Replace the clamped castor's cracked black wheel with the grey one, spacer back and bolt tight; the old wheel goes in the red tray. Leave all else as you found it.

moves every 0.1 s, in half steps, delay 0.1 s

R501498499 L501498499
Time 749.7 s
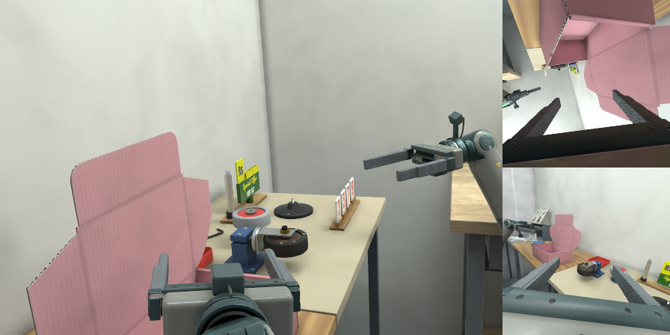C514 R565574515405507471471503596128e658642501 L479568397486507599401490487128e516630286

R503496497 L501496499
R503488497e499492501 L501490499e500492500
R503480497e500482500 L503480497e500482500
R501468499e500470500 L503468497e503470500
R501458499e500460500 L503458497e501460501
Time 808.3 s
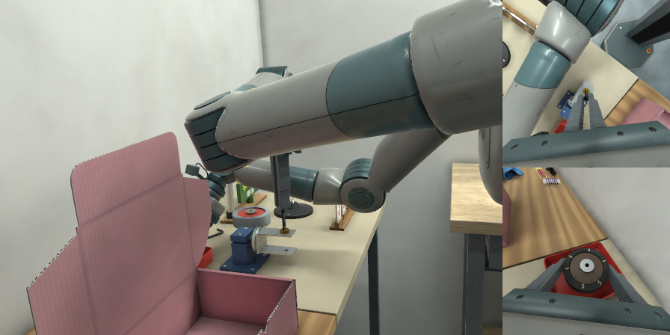C514 R436616508442568456440500580099e556581508 L507587500500600500535500406012e486528418

R499510494
hold
hold
R502500497500498500510
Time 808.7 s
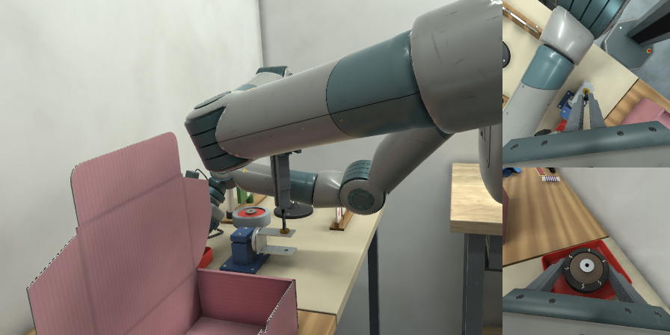C514 R435620507441568457440500580099e555581507 L507587500500600500535500406012e486528418

R502500497500498500507
hold
hold
R501492498
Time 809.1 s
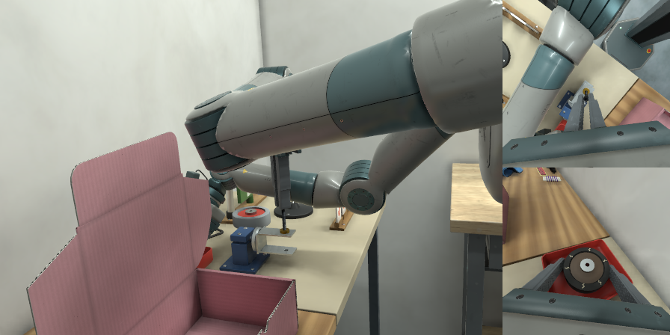C514 R435620507441568456440500580106e555581507 L507587500500600500535500406012e486528418

R506476502
R512456507
R522436514500502500500
R533422523500504500500
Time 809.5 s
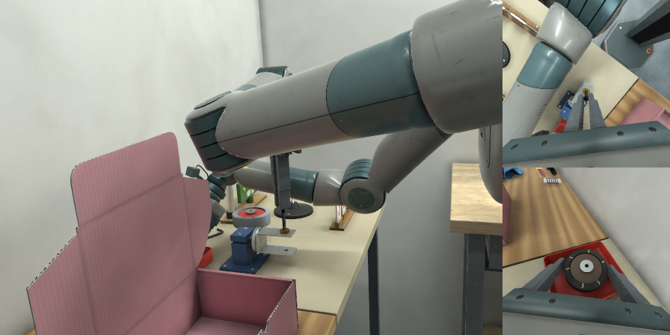C514 R436616508441568456440500580106e555581508 L507587500500600500535500406012e486528418

R553418543500512500500e536504532
R573420566500518500522e555512537
R587426584500526500500e570516541
R595430593500528500500e577514544
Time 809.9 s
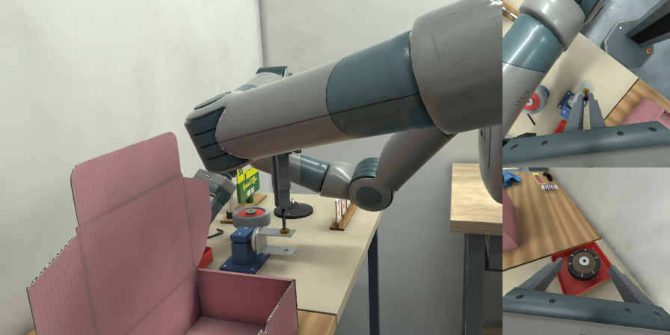C514 R445604516438568461446500584127e562582513 L507587500500600500535500406012e486528418

R600434594500530500500e578510542
R602438593500532500500e581508539
R608448590500534500500e587510534
R615460583500534500500e596514526
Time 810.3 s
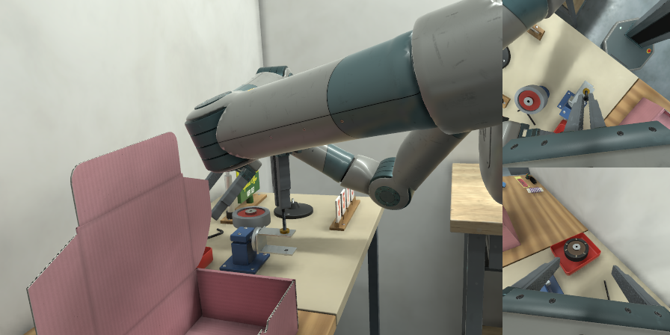C514 R461593532432568472461499592128e575584519 L507587500500600500535500406012e486528418

R625486568500534500500e610526508
R630510551500532500500e617534492
R617530532500528500500e611538477
R598534517500524500500e593534470
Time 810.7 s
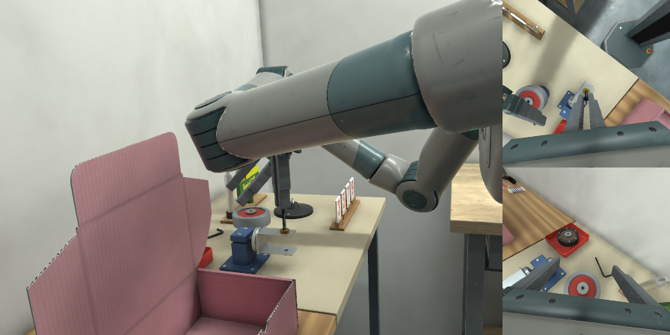C514 R481592543428568485480500598128e593588522 L507587500500600500535500406012e486528418

R562526507
R533514500
hold
hold
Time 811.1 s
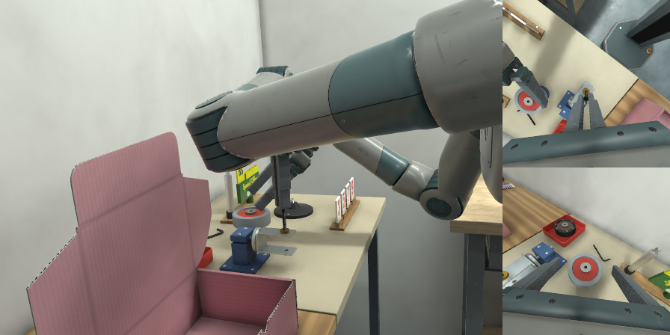C514 R491596545427568491488500599128e605593518 L507587500500600500535500406012e486528418

hold
hold
R495512496
R487528497
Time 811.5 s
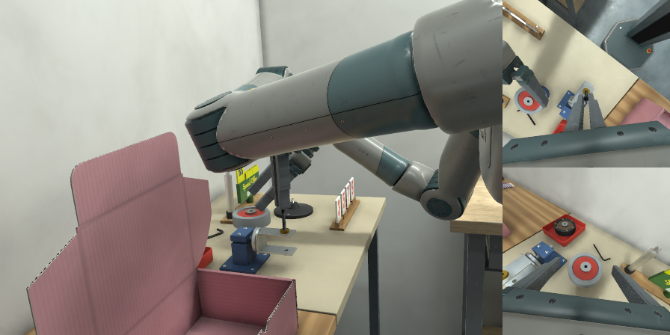C514 R491596545427568491488500599128e606593517 L507587500500600500535500406012e486528418

R478550496
R472560497
R476556495
R484544495
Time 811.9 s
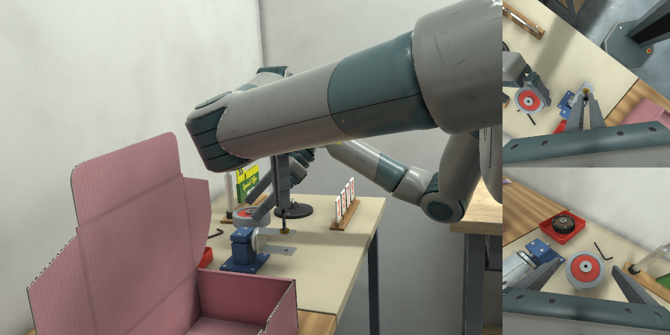C514 R487604545427568491488500599128e605594516 L507587500500600500535500406012e486528418

R492530497e492508484
R497518498
R500510497
hold
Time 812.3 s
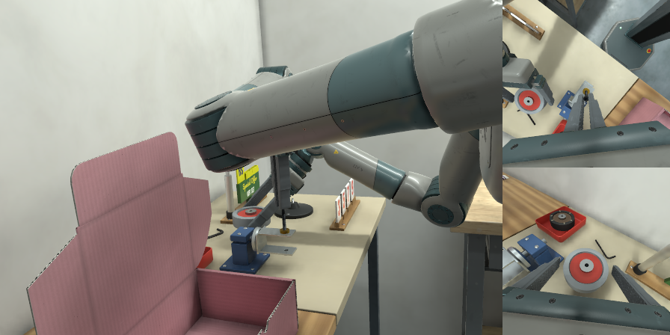C514 R485609544427568491488500599128e604595513 L507587500500600500535500406012e486528418

hold
hold
R502496497500500500460
R502496497500500500460
R502496497500500500460
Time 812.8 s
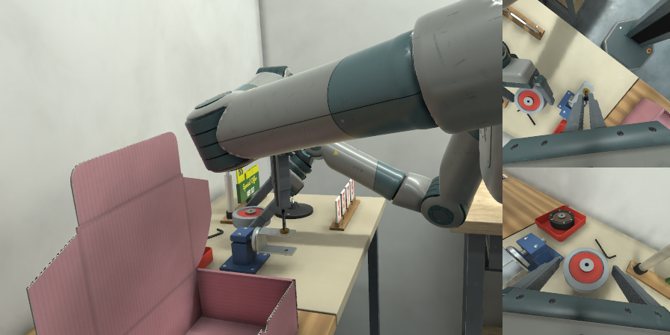C514 R485610544427568491488500599126e604596512 L507587500500600500535500406012e486528418

R501498498500500500460
R501498498500500500490
R501498498500500500490
R501498498500500500490
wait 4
R500486497
R502474497
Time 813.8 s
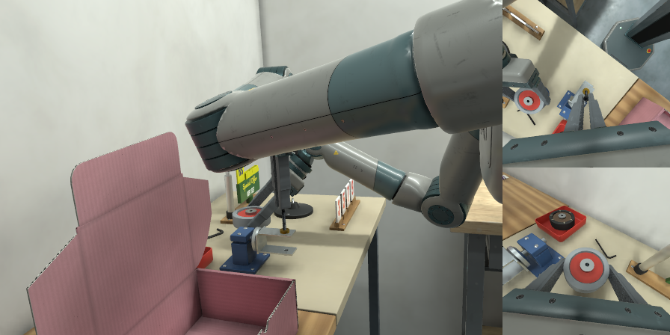C514 R486610544427568491488500599099e604596512 L507587500500600500535500406012e486528418

R515452497
R535438497
R569428495e541490519
R597432491e566492513
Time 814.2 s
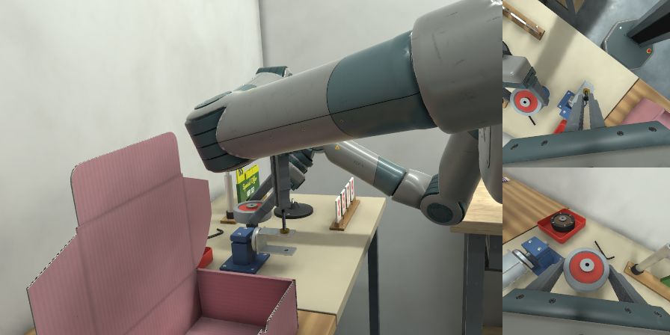C514 R487605545427568491488500599099e605595514 L507587500500600500535500406012e486528418

R615448472e586500496
R618468451e597508478
R604500423
R587528403
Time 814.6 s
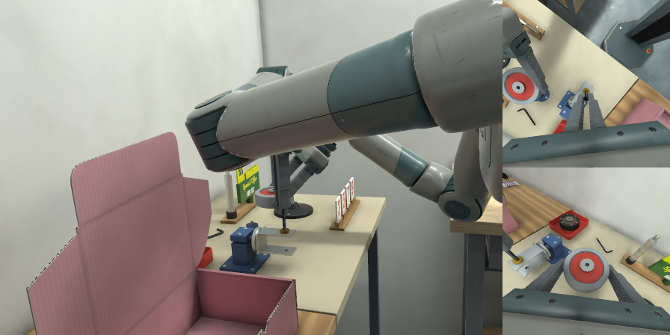C514 R504596542427568492488500599099e618594514 L507587500500600500535500406012e486528418

R568552388
R553562384
R536560387
R521552397e533528404
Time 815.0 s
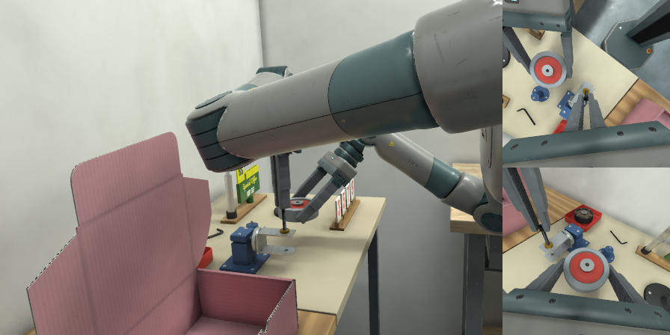C514 R516603526427568492488500599099e632599501 L507587500500600500535500406012e486528418

R497532415
R477516435
R470504454
R472498468
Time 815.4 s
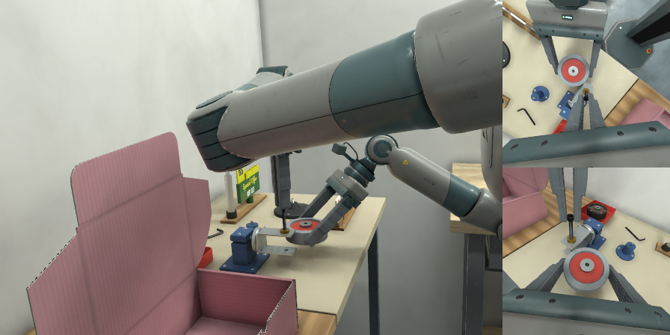C514 R517610511427568491488500599099e635603488 L507587500500600500535500406012e486528418

R483498479
hold
R499496494
hold
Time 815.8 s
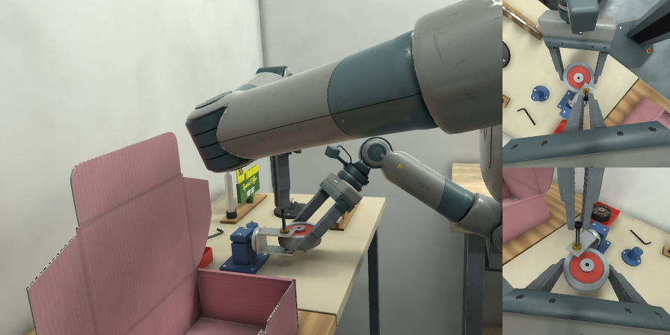C514 R513610508427568491488500599099e632605486 L507587500500600500535500406012e486528418

hold
R496496495
R493496490
R485496483
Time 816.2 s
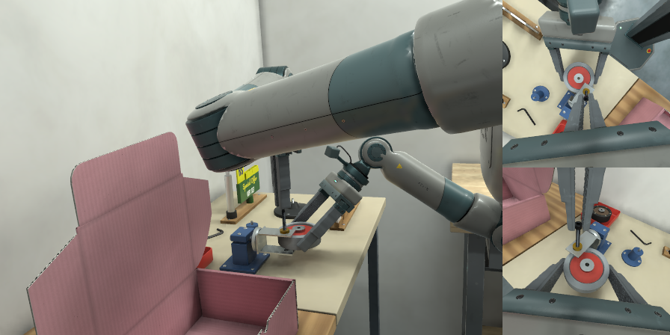C514 R513610507427568491488500599099e632605486 L507587500500600500535500406012e486528418

R481496478
R478496476
R475496473
R475496473
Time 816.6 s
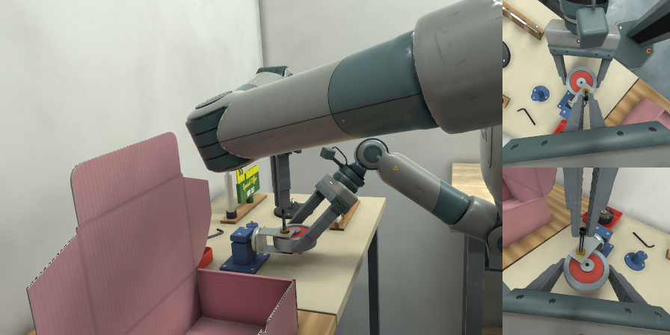C514 R510610504427568491488500599099e629606485 L507587500500600500535500406012e486528418

R473496472
R478498476
R483498482
R490496487
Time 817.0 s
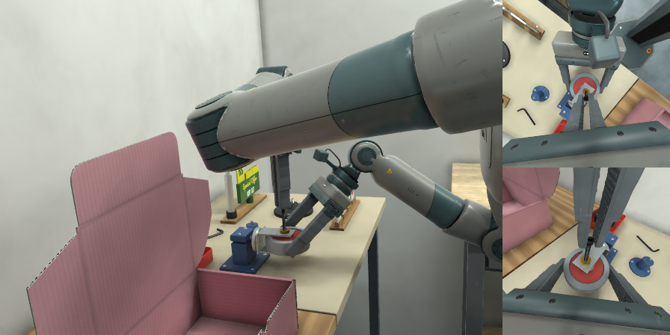C514 R505610501427568491488500599099e624607483 L507587500500600500535500406012e486528418

hold
hold
hold
L501502496
L501506496
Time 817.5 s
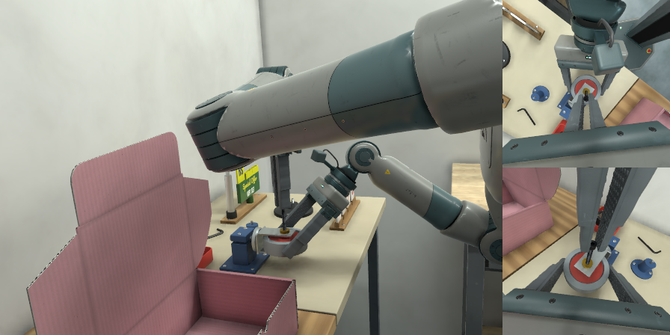C514 R504610500427568491488500599099e623607482 L507587500500600500535500406012e486528418

L501510496
L502510497
hold
hold
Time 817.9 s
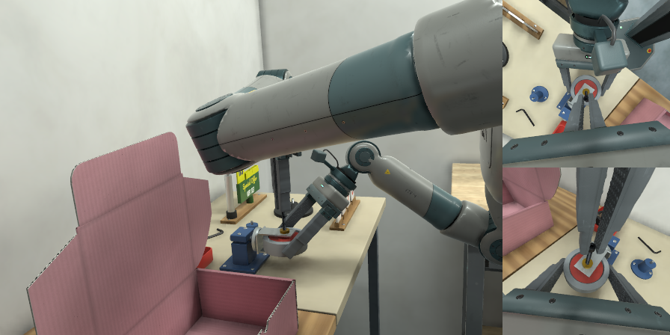C514 R504610500427568491488500599099e623607482 L507589500500600500535500406012e487529418

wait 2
L500502497
R501498498500500500529 L500506497
L500514497
R504498498 L502518497
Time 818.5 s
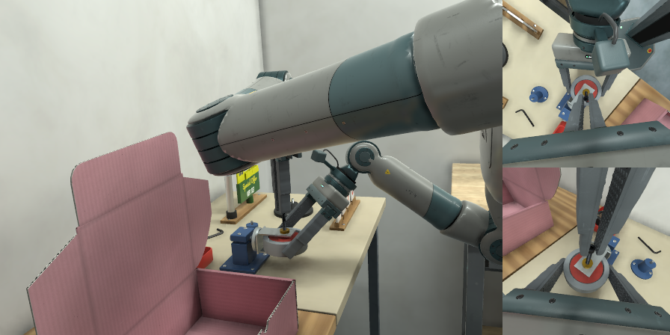C514 R504610500427568491488500599113e623607482 L507589500500600500535500406012e487530418

R516494499 L502522497
R533488500 L502522497
R553480503e539492505 L500522497
R572470505498498499500e550488513 L501522498
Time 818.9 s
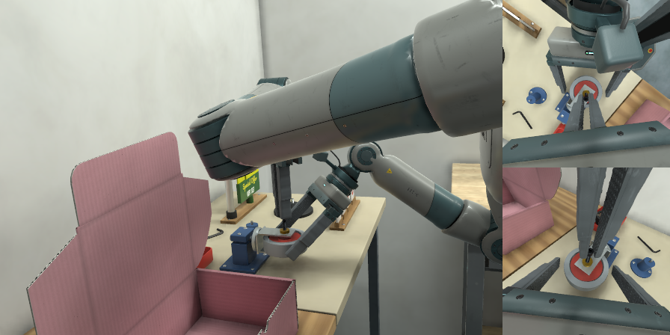C514 R505609500427568491488500599128e624607483 L507592500500600500535500406012e487531418

R588452510494494495500 L501520498
R601434517489488491500 L502518497
R606418526485482486500 L502514497
R603408533484478485500 L500512497
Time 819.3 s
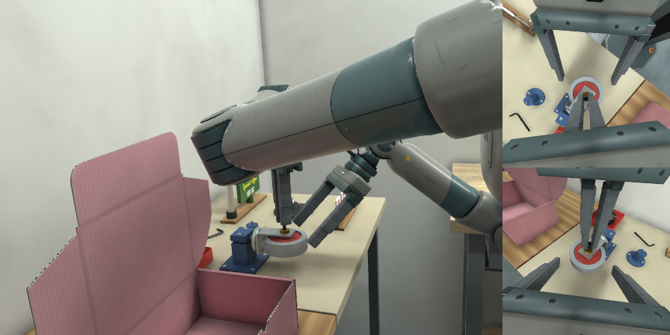C514 R517604501428569489486502599128e634604487 L507596500500600500535500406012e488533417

R591394532481476483500 L500508497
R574382529481476483500
R539378535481474483500
R508380549481474483500e454386676
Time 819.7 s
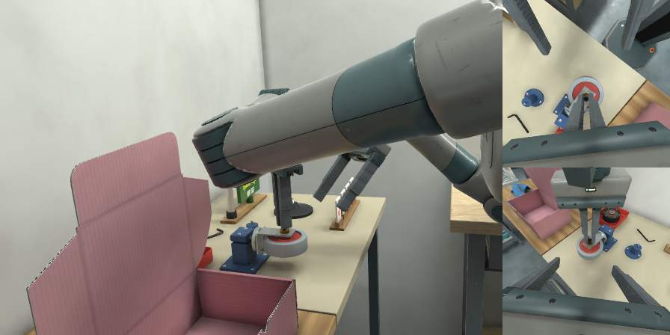C514 R534587507437573472475515596128e638594509 L507598500500600500535500406012e488534417

R477386566481476483500e463350686
R460394575482478484500e474322679
R458410568485484486500e473344638
R464430553487488490500
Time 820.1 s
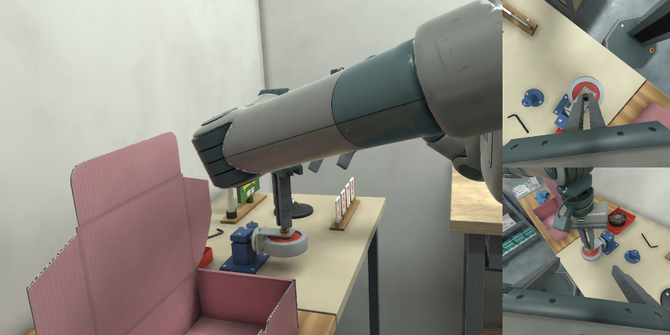C514 R533569516450575456464527589128e632573538 L507598500500600500535500406012e488534417

R477456533
R488476516
hold
hold
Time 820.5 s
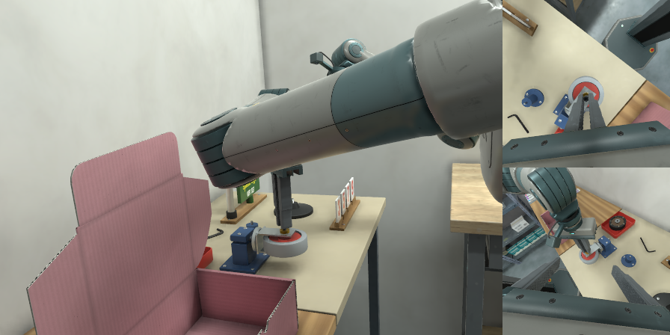C514 R528560524456574450460534585128e627559549 L507598500500600500535500406012e488534417

hold
R500498497500500500500
hold
hold
L500502497502544501500
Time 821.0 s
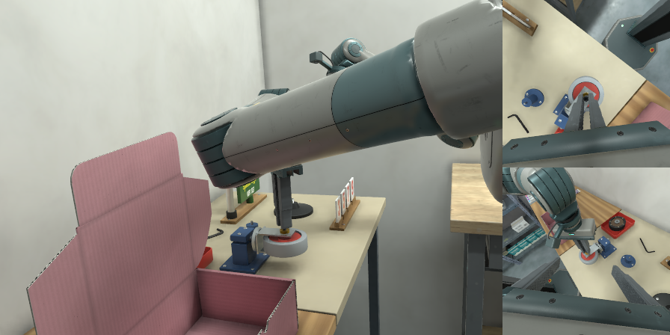C514 R528560524456574450460534585128e627558549 L507598500500600500535500406012e488534417

L500502497502590501500
L500502497500624500500
L500502497500638500500
L500502497500642500500
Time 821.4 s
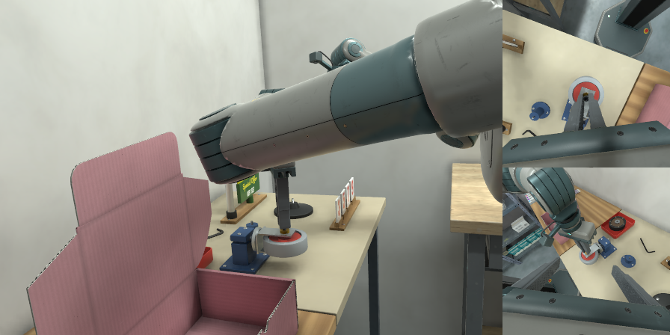C514 R528560524456574449460534585128e627558549 L507598500500600500499500400012e487532417

L500502497500644500500
L500502497500644500500
L500502497500644500500
L500502497500642500500
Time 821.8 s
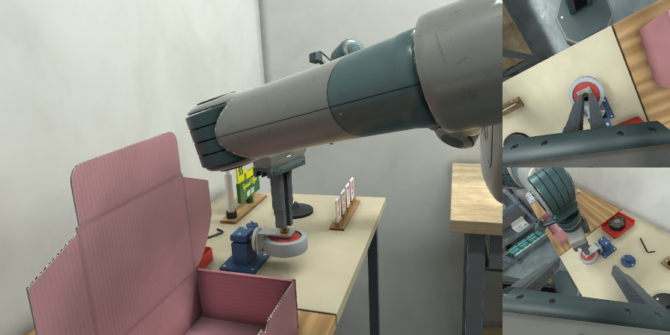C514 R528560524456574449460534585128e627558549 L507598500500600500428500431012e486528418

L500502497500642500500
L500502497500644500500
L500502497500644500500
L500502497500644500500
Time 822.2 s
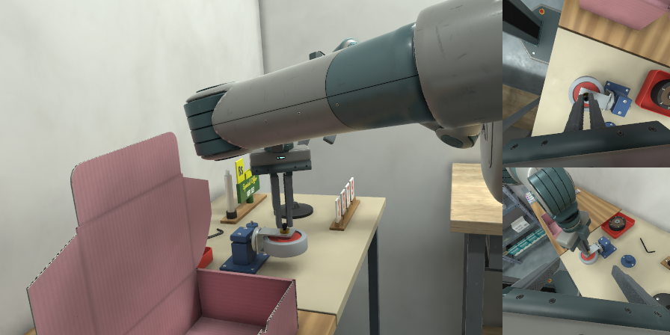C514 R528560524456574449460534585128e627558549 L507598500500600500400500503012e485524418

L500502497500644500500
L500502497500644500500
L500502497501644498500
L500502497501644498500
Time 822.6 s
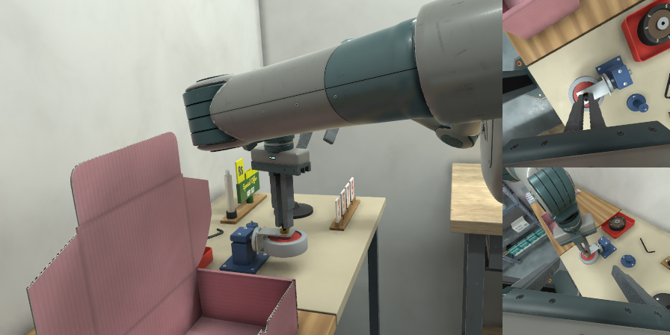C514 R528560524456574449460534585128e627558549 L507598500500600500432500574012e485521418

L500502497500644500500
L500502497502644501500
L500502497502642501500
L500502497502642501500
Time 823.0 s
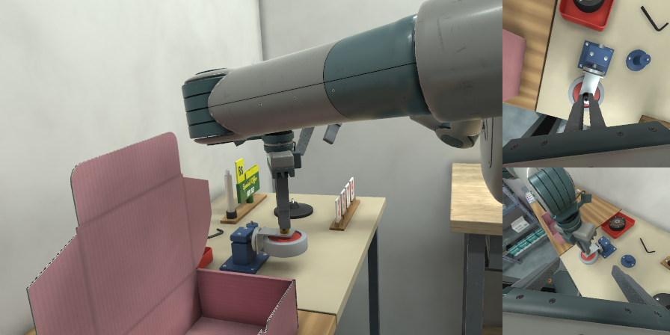C514 R528560524456574449460534585128e627558549 L507598500500600500506500600012e484519418

L500502497500644500500
L500502497500644500500
L500502497500644500500
L500502497502644501500
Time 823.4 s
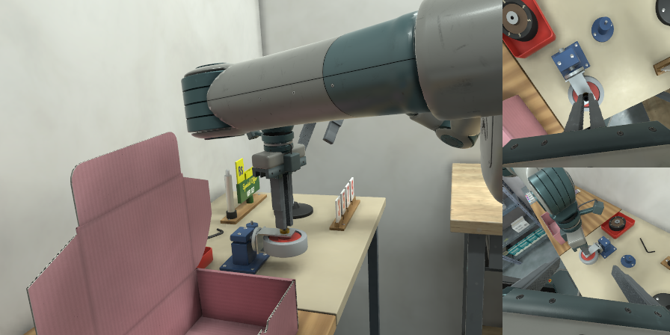C514 R528560524456574449460534585128e627558549 L507598500501600500575500566012e484517419

L500502497502636501500
L500502497502600501500
hold
hold
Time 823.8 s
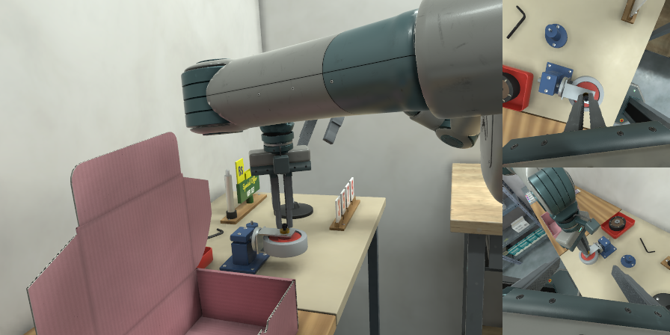C514 R528560524456574449460534585128e627558549 L507598500500600500600500498012e484516419

hold
hold
hold
L500502497500456500510e505514504
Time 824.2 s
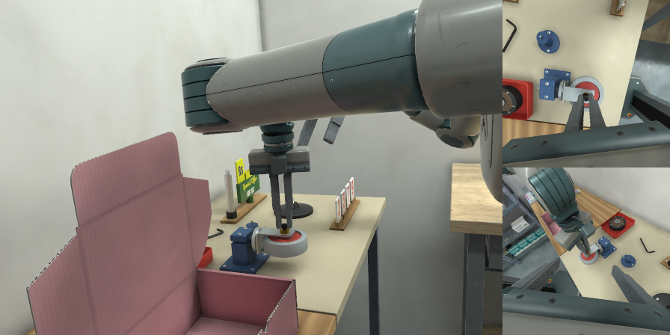C514 R528560524456574449460534585128e627558549 L507598500500600500599500488012e484516419

L500502497500408500508
L500502497500370500500
L501498496500356500500
L502496497500354500500
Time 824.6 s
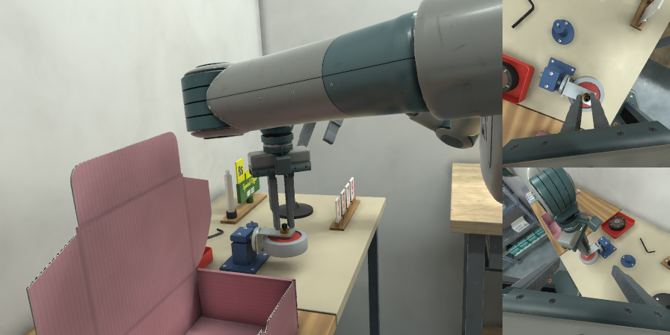C514 R528560524456574449460534585128e627558549 L507599500500600500596500526020e484518419

L502496497500352500500
L502498497500352500500
L501498498500352500500
L501498498500352500500
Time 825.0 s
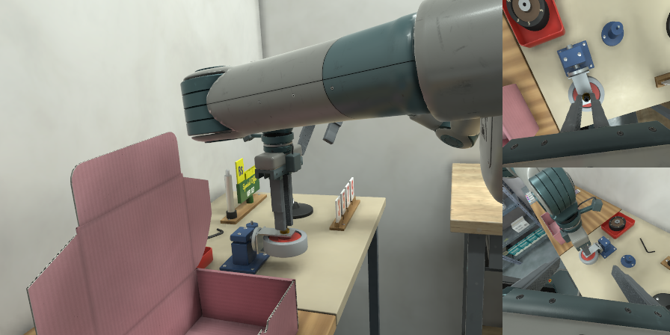C514 R528560524456574449460534585128e627558549 L507599500500600500546500589020e484519418

L501498496500350500500e504518501
L501498496500350500500
L501498496500350500500
L501496498500352500500
